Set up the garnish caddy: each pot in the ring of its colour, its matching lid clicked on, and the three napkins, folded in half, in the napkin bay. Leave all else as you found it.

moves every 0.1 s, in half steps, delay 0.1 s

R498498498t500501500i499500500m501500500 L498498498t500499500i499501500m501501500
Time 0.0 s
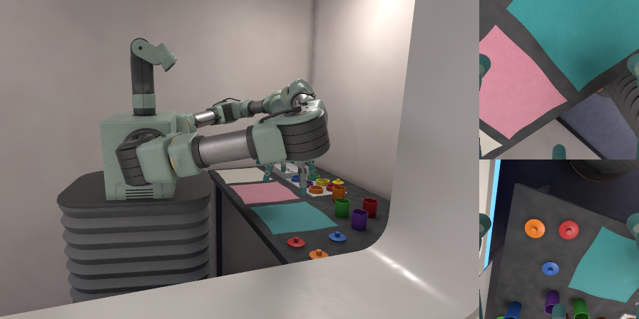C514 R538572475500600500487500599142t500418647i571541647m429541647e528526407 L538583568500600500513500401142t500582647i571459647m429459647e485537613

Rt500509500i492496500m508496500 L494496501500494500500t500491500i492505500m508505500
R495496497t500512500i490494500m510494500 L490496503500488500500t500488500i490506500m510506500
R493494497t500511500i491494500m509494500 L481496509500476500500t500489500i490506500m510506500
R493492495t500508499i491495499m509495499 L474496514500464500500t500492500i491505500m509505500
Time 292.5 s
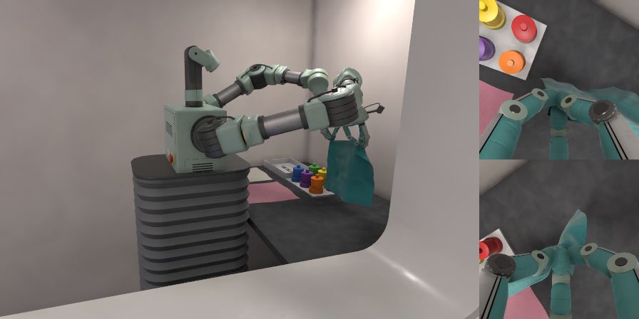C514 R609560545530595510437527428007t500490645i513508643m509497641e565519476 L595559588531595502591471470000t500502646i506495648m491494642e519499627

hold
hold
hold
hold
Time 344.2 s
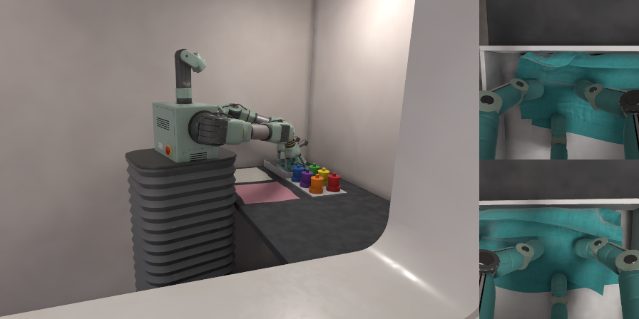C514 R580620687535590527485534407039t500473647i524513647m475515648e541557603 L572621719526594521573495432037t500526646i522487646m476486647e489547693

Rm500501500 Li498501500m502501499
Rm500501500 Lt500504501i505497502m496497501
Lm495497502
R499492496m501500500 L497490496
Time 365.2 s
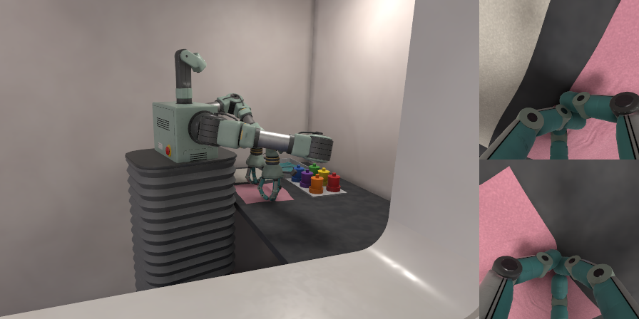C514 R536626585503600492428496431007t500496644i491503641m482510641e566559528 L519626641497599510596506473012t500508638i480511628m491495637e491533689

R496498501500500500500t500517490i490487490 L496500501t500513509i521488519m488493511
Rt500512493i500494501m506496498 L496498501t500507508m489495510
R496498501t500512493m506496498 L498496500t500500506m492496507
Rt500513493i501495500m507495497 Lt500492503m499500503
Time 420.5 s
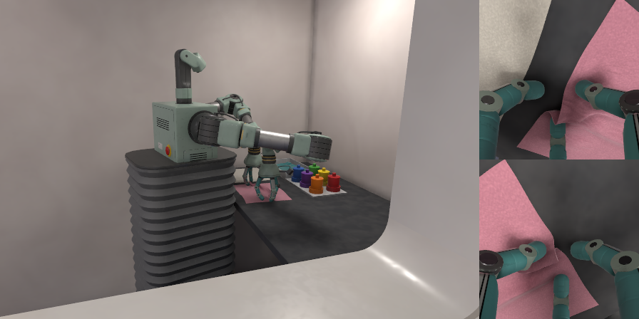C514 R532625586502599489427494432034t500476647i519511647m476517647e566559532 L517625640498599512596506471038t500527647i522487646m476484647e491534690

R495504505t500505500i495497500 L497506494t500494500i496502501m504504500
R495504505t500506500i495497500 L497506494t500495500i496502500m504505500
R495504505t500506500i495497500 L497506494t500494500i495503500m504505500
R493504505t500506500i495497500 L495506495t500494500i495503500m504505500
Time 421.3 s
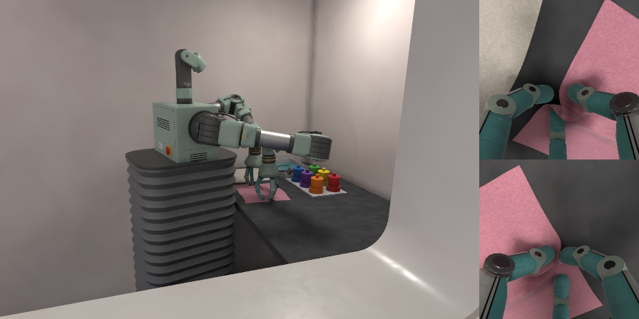C514 R533625587503599489427494432018t500487647i508505646m477517646e567559534 L518625639498599512596506471019t500519646i512492647m485489647e492534688

R494506501t500505500i496498500 Li495503500m504504500
Rt500506499i495497499 Lt500501501i494504499m504504500
R494508499t500507499i495497499 Li494504499m504504500
Rt500507499i495496499 Li494503500m504505500
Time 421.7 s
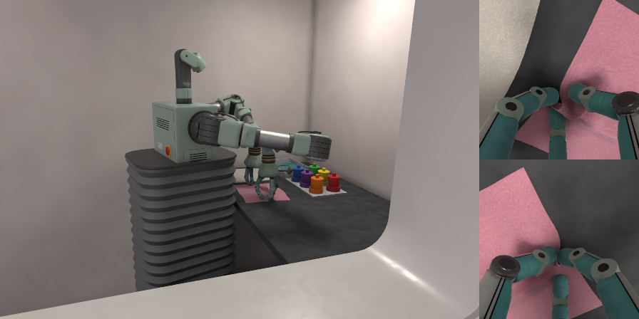C514 R533625588503599489427495432015t500489648i505503648m476516646e567559535 L517625638497599512595506471013t500520646i507496647m488491647e493535688

Rt500507497i493495496m504496499 Li495503499m505505499
Rt500515492i483489488m516490494 Li496503499m505505499
Rt500523486i474484478m525485487 Li496502499m506506499
Rt500524485i473482476m524486486
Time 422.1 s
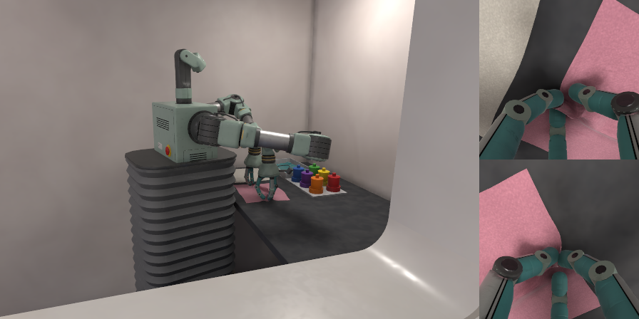C514 R532625588504599489427495432005t500492647i501504647m483510644e567559535 L517625638497599511595506471009t500520647i503499647m489491648e493535688

Rm515491491
Ri477481478m511494494 L501510504m507506499
Lm507506498
Lt500494498i491504495m509507495
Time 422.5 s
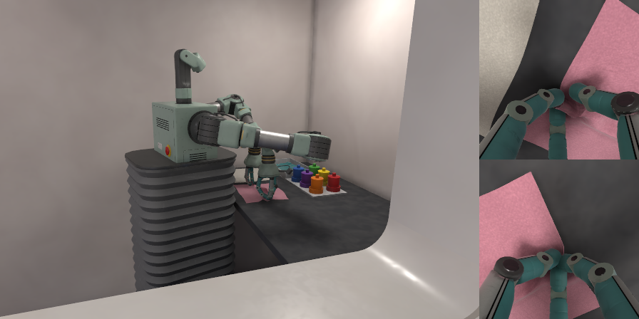C514 R532625588503599489427495432000t500494646i499505646m490505640e566560535 L517625638497599511595507471009t500521647i504500648m490492649e493535688

Rm512494493 Lt500486494i480509486m518513487
Lt500479489i472514477m527518478
Lt500482490i472512477m528518478
Ri477481478 Li474511478
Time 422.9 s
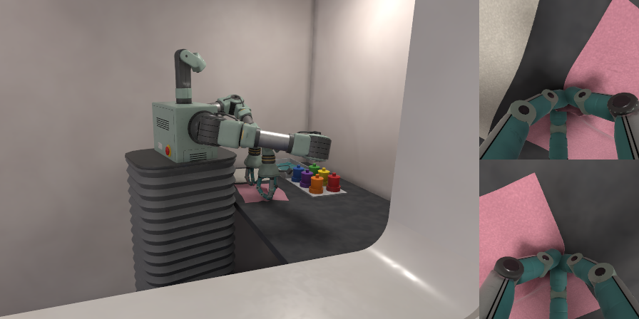C514 R532625588503599489427495432000t500494646i499505646m490505640e566560535 L517626638497599511595506471002t500514644i500504645m494494646e493535688

Lm523517481
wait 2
R495498497 L498496502
R495492497 L498490502
R495484497 L498482502
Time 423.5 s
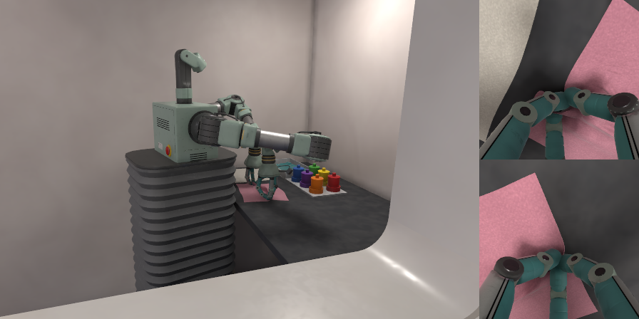C514 R532625588503599489427494432000t500494646i499505646m490505640e567560535 L517626638497599512595506471002t500514644i498504644m498492645e493535688

R496478499 L496478501
R496476501t500521487 L496476499
R496476501t500516491i483484485m506497497 L496476499
R498476502t500510495i490488492m500501501 L498476498
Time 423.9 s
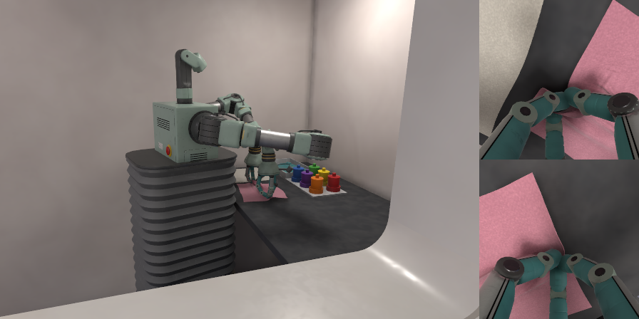C514 R532623587503599488427494432000t500494646i498505646m489505641e567558535 L517623639497599512595506471002t500514644i498504644m499492645e492533688

R498478500 L498476500
R498484500
Lt500501502i502496502m495504501
hold
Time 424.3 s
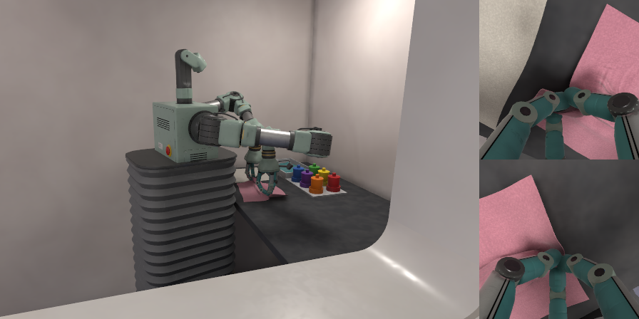C514 R532620587503599488427494432001t500494646i498505646m487506642e567556535 L517620638497599512595506471002t500514644i498504644m499492645e492530688

R498496500 Lt500499502m495504502
Lt500496501
Lt500495500
Lt500494500m500505499
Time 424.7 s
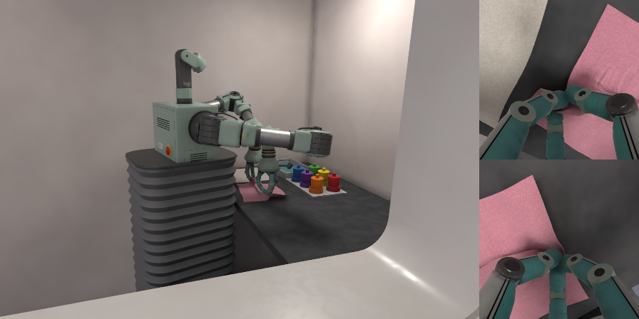C514 R532619587503599488427494432001t500494646i498505646m487506642e567556535 L517619638497599512595506471004t500515647i500502646m493491648e492530688

Lt500493499
Lt500492499
Lt500492498
Lt500491498
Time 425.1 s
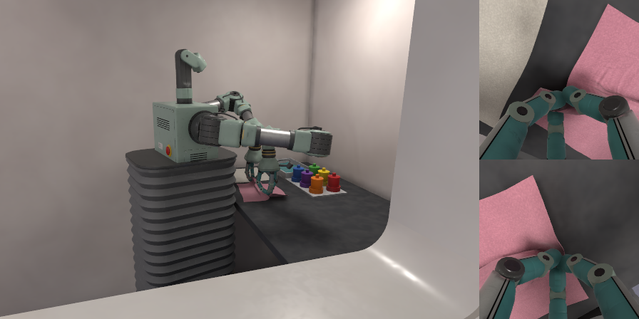C514 R532619587503599488427494432001t500494646i498505646m487506642e567556535 L517619638497599512595506471001t500512648i501500647m491490649e492530688

Lt500491498
Lt500491498
Lt500492497i497503498m505508497
Lt500485491i486510490m516514489
Lt500478486i477515481m526520481
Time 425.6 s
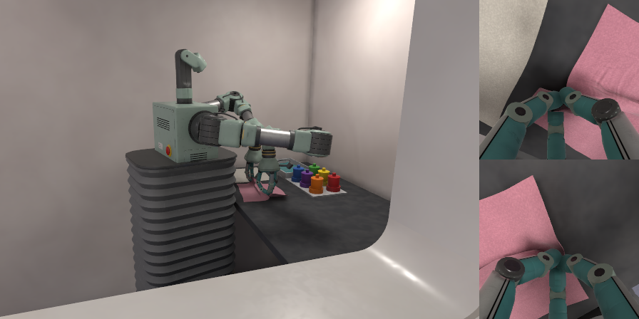C514 R532619587503599488427494432001t500494646i498505646m487506642e567556535 L517619638497599512595506471000t500508648i501498647m491490649e492530688

Lt500474483i473518475m530522475
hold
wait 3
R496490501 L498490500
R496482501 L498480500
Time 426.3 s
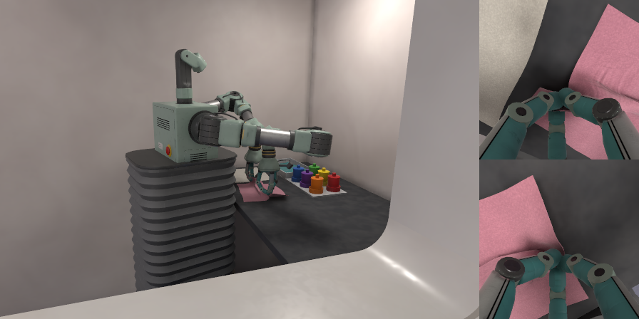C514 R532619587503599488427494432001t500494646i498505646m487506642e567556535 L517619638497599512595506471000t500507648i500498647m491492648e492530688

R496474501 L498474500
R498472500 L496472501
R498472500 L496472499
R498472500 L498472498
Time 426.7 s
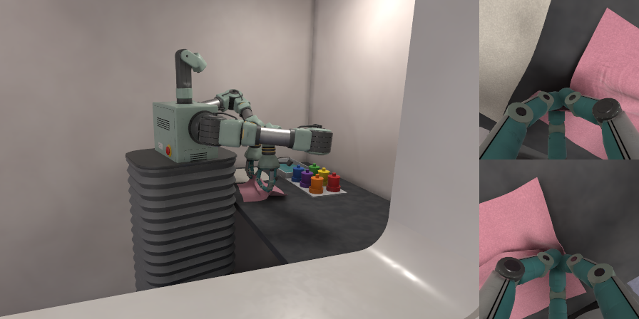C514 R532616587503599488427494432001t500494646i498505646m487506642e567554535 L517616639497599512595506471000t500507648i500498647m491492648e491528688

L498480500
L498488500
R498494500
hold
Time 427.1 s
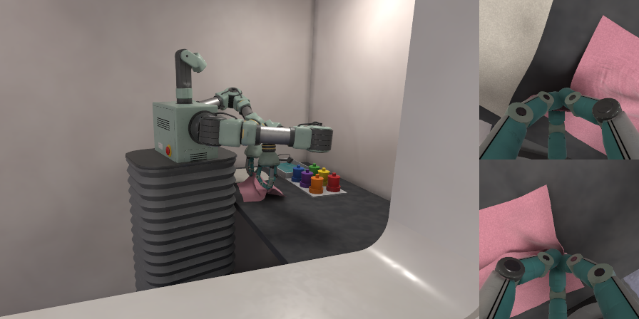C514 R532613587503599488427494432001t500494646i498505646m487506642e567551535 L517613638497599512596506471000t500507648i500498647m491492648e490526689

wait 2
R498486498 L496486501
R496476499 L496476501
R496466501 L496466501
R496464501 L498464500
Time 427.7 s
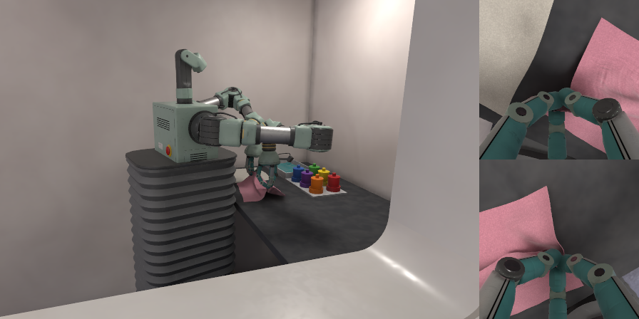C514 R532611587503599488427494432001t500494646i498505646m487506642e567550535 L517611638497599512595506471000t500507648i500498647m491492648e490525689

R498464500 L498464500
R498466500 L498466500
R498474498 L498476500
L498484498
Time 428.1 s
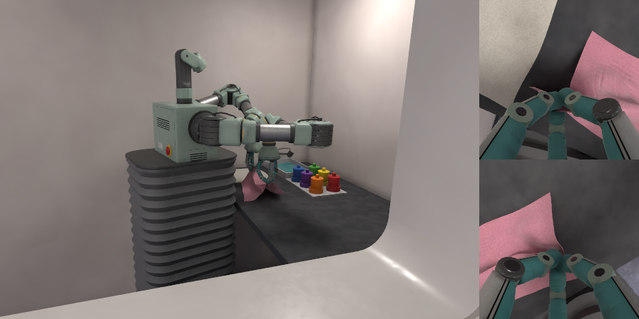C514 R532606587503599488427494432001t500494646i498505646m487506642e568547535 L517606638497599512595506471000t500507648i500498647m491492648e488521689

hold
hold
L496498501
hold
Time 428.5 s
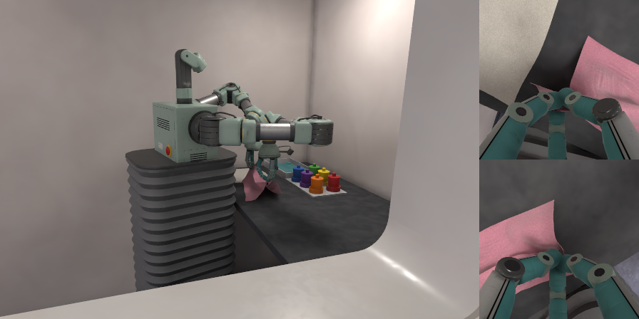C514 R532604587503599488427494432001t500494646i498505646m487506642e568546535 L517604638497599512595506471000t500507648i500498647m491492648e488520689

hold
R496498501
hold
hold
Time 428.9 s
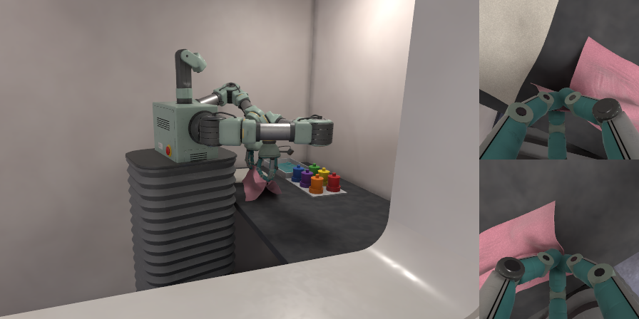C514 R532604587503599488427494432001t500494646i498505646m487506642e568546535 L517604638497599512595506471000t500507648i500498647m491492648e488520689

hold
R498492502 L500492500
R501486504 L500486502
R503478506502498500500 L503478504
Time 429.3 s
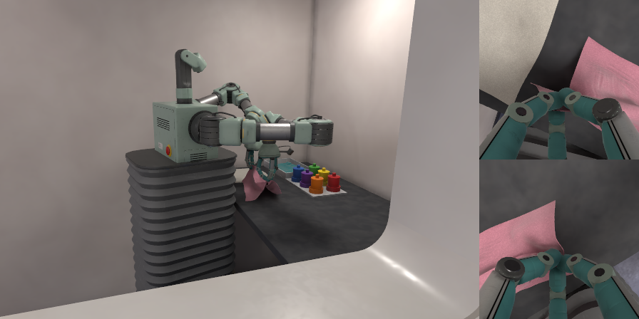C514 R532604587503599488427494432001t500494646i498505646m487506642e568546535 L517604638497599512595506471000t500507648i500498647m491492648e488520689

R505470505 L503472506
R507462505502498500500 L507462505500502500500
R509456507502498500500 L507456507
R509452509502496502500 L509452509500502502500
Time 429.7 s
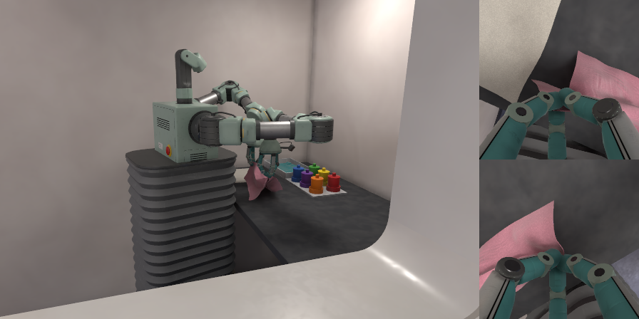C514 R534599588503599489428495431001t500494646i498505646m487506642e567543535 L519599639497599512595506470000t500507648i500498647m491492648e487517689

R509450509502496502500 L509450509
R509450509 L509450509
R509450509502498500500 L509450509502502500500
R509450509504496499500 L509450509
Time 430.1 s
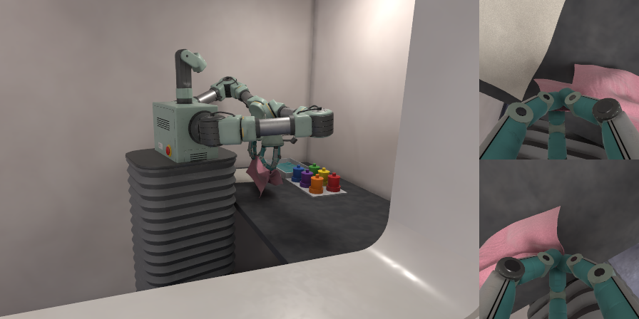C514 R536592590502600491429495429001t500494646i498505646m487506642e567537534 L521592641496599512595507470000t500507648i500498647m491492648e485512688

R510450511 L509450509502502502500
R509454509 L507454507
R507460507502498500500 L505460505
R505468505502498500500 L505468505
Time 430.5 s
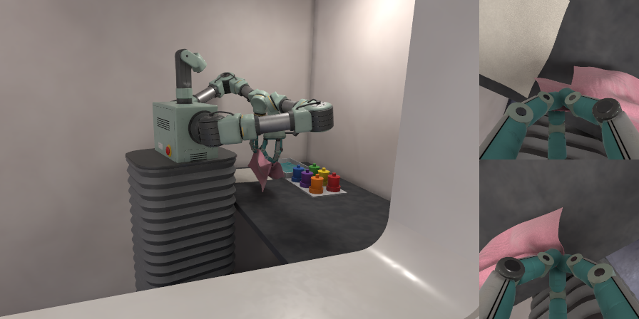C514 R538584591502600492430496428001t500494646i498505646m487506642e566532533 L523584642496599513595508469000t500507648i500498647m491492648e483507687

R503476504 L503476504
hold
R498492502
hold
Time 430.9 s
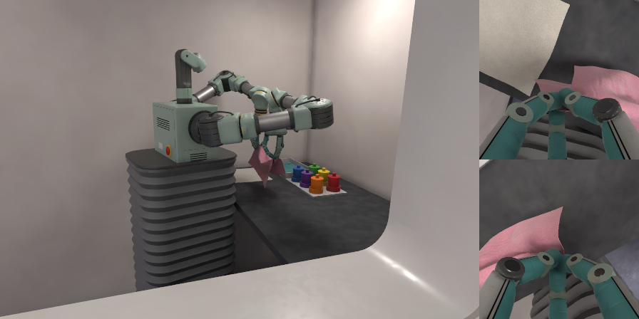C514 R539581592502600493431497428001t500494646i498505646m487506642e566529533 L523581642496599513595508469000t500507648i500498647m491492648e482504687

hold
hold
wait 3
R494500499500498502500 L494500499
R492502497 L492504497
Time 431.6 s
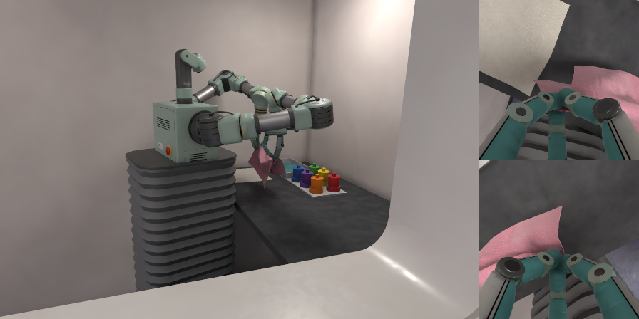C514 R539581592503600493431497428001t500494646i498505646m487506642e566529533 L523581643496599513595508469000t500507648i500498647m491492648e482504687

R487508496501498504500 L487508496498502500500
R485510494 L485510494498502502500
R480516491499498504500 L481514493498502502500
R476518489499498506500 L476518491498502502500
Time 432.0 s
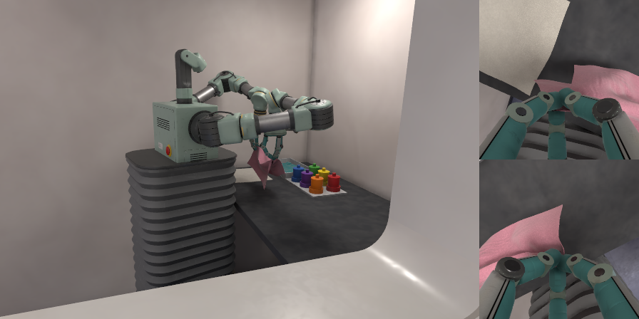C514 R537582591501600494432496427001t500494646i498505646m487506642e566531533 L522582642495599513595508468000t500507648i500498647m491492648e482505687

R472522486499496508500 L472524488498502502500
R470526486499496508500 L470528486497502505500
R468530487499496508500 L468530487497502505500
R470530486499496508500 L468530487497502505500
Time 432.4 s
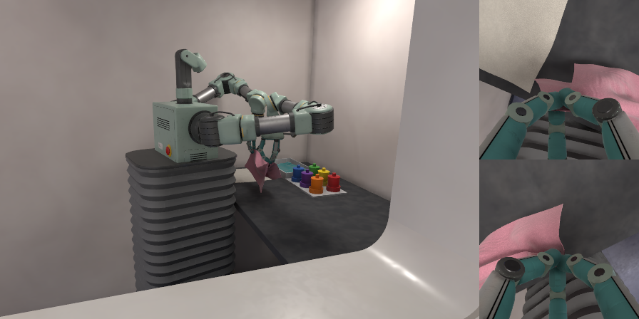C514 R533586589497600493433493426001t500494646i498505646m487506642e567534532 L518586640494599512594510467000t500507648i500498647m491492648e483508688

R472534486499496508500 L470534488
R474536488499496506500i489488491 L472536490498502502500
R478540491499498504500 L478540491
R485540494 L485542494
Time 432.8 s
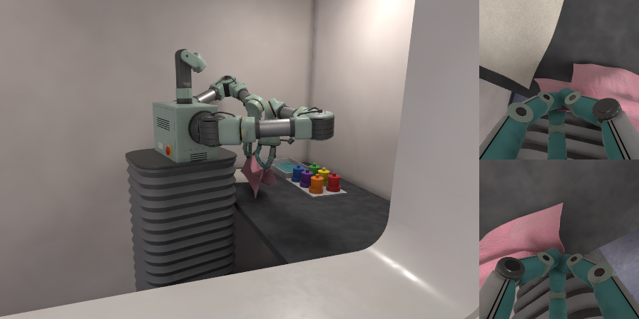C514 R529592587493599492435490424001t500494646i498505646m487506642e567540531 L514592638492599511593511466000t500507648i500498647m492492648e484511689

R494540499500498502500 L494542499498502500500
R503540504502496500500 L504540501
R515536506503494495500 L515536506500502498500
R524530509505492493500 L525530508499502496500m529520476
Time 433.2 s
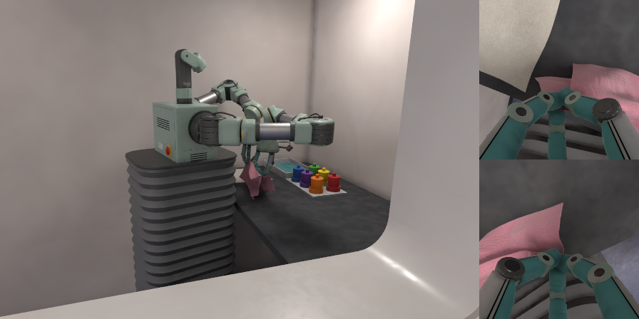C514 R528599587492599492437489424001t500494646i498505646m487506642e567545531 L513599638491599510593512465000t500507648i500498647m492492648e486516690

R532524509505492491500 L532524511499504494500
R534520511505490491500 L534520513499504494500
R536518513505490491500 L537518515501504494500
R537516515505490493500 L537518515
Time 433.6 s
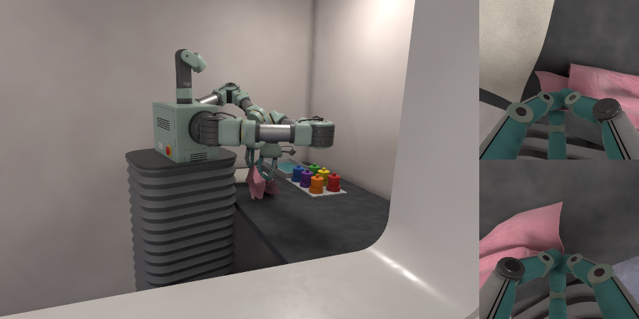C514 R533604588496600494440493421001t500494646i498506646m487506642e567546530 L518604639494599510593509464000t500507648i500498647m492492648e487520690

R537518515505490493500 L537518515499502496500
R538518513503490495500 L536520513499504496500
R536520513504490497500 L536520513
R534522511502490498500i489487491 L536522511
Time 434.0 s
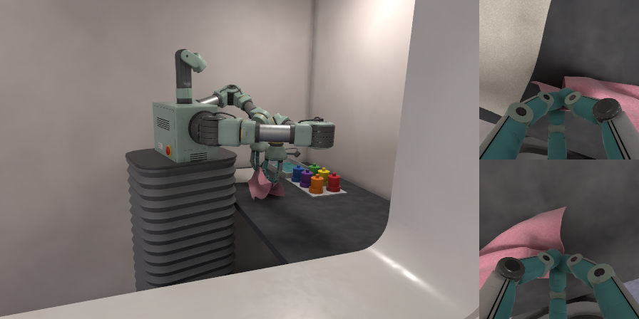C514 R539607591500600497444497417001t500494646i498506646m487506642e567547528 L524607641496599510592507462000t500507648i500498647m492492648e489522689

R534524513504490497500 L534524511500502498500
R534524511502490500500 L534524513
R534526511502490500500t500511495m503500499 L532526513498502498500
R532526511502490500500 L532526513
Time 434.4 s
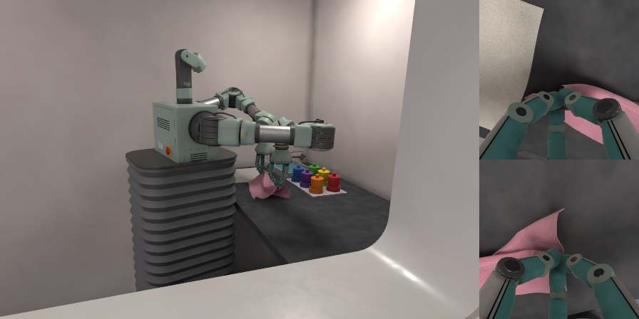C514 R546611592501600498449499414001t500494646i498506647m487506642e567548527 L531611643497599510592507461000t500507648i500498647m492492648e491526688

R532524513502488500500 L532524511
R534524513502488500500t500511494 L534524511500502500500
R534524511502488500500m504500499 L534524511500504500500
R532524511502488500500 L532524513
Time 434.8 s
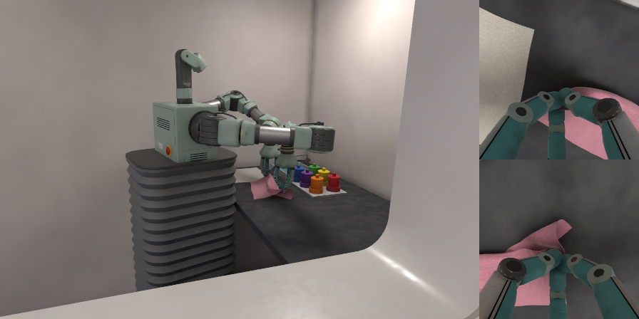C514 R552616594500600499455499411001t500495647i498506647m487506642e567550527 L537616645497600509592506460000t500507648i500498647m492492648e493530686

R530522512502488500500 L530524512
R526520510502490500500 L526522510
R522518509502490500500 L522518509
R517514508500492500500 L517514508
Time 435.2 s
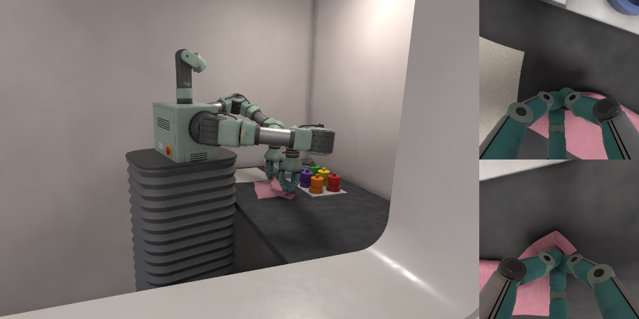C514 R557620596500600500461500408001t500495647i498506647m487506643e567552527 L542620647497600509591506459000t500507648i500498647m492492648e495533684

R513510506500492500500t500511494 L513510506
R509506505 L509506505
L504502501
hold
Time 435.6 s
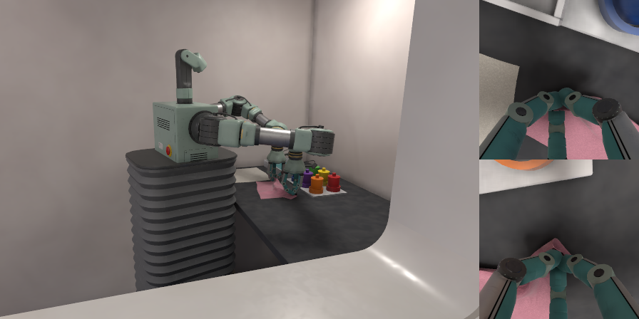C514 R560623597500600500465500406001t500495647i498506647m487506643e567553528 L545623648497600509591506459000t500507648i500498647m492492648e496536683

R498498500 L498498500
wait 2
Rt500507496i492491493m500501500
Rt500488501i511503500m490507503
Rt500467501i527512501m478514504
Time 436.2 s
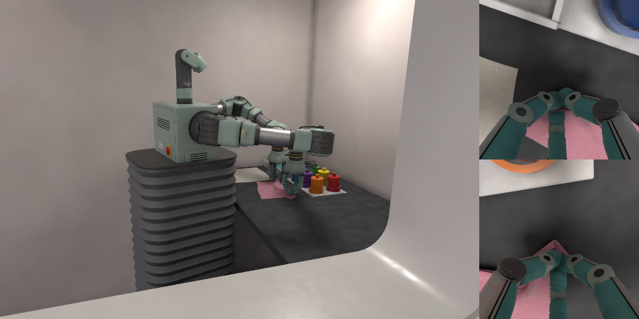C514 R561623597500600500465500406001t500495647i498506647m487506643e567553528 L546623648497600509591506459000t500507648i500498647m492492648e496536683

Rt500463500i538518500m475516503
Rt500472499i535515500
Rt500485498
Rt500494499i510503499m496502500
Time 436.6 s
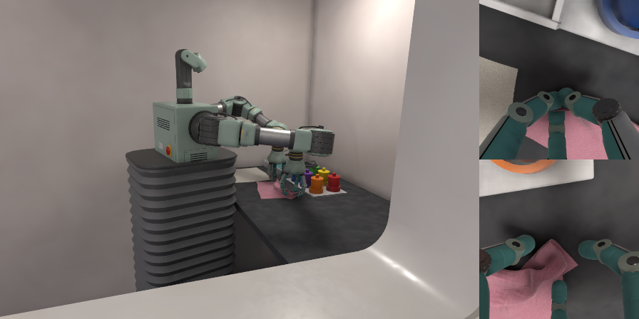C514 R561623597500600500465500406062t500460647i530520647m464521646e567553528 L546623648497600509591506459000t500507648i500498647m492492648e496536683

hold
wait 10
R496496501
R496494501500498500500
R494490501500496500500
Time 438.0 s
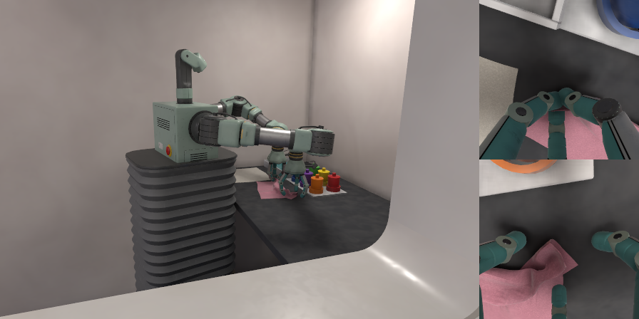C514 R561623597500600500465500406076t500454646i539523646m460523646e567553528 L546623648497600509591506459000t500507648i500498647m492492648e496536683

R492484501
R490480501500494500500
R488476502500494498500
R488474502500492498500
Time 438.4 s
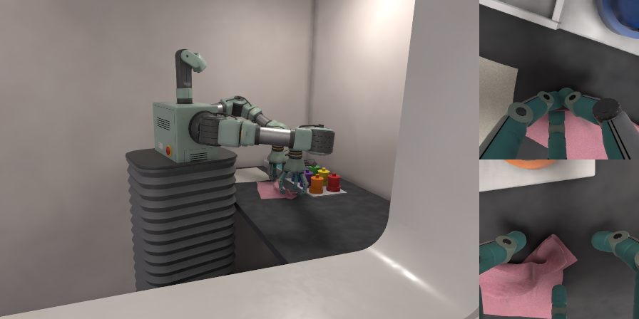C514 R560621597499600500468500405076t500454646i539523646m460523646e567552528 L546623648497600509591506459000t500507648i500498647m492492648e496536683

R488474502500492498500
R488474500500492500500
R488472500500492500500
R488472500500492500500
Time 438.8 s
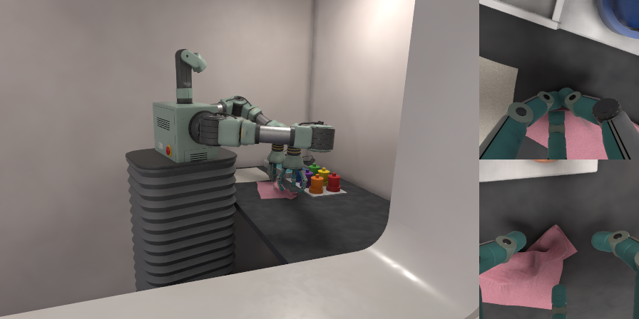C514 R558617598500600500472500404076t500454646i539523646m460523646e567550528 L546623648497600509591506459000t500507648i500498647m492492648e496536683

R488472502500492500500
R488474502498492500500
R488476502
R490480501500494500500
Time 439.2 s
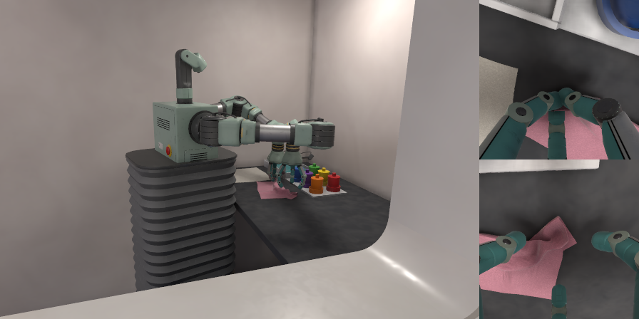C514 R557613598500600500476500403076t500454646i539523646m460523646e567547528 L546623648497600509591506459000t500507648i500498647m492492648e496536683

R492484501500496500500
R494488501
hold
hold
